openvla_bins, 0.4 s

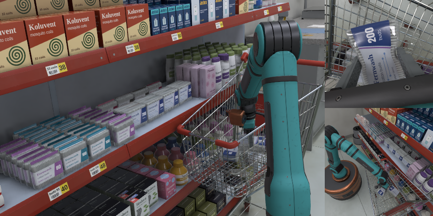R 403 146 1628, 21 89 41, -25 46 -86, 66. Camera 1379, -7 -94 -33

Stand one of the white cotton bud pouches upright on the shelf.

79 97 105 178 99 116 153
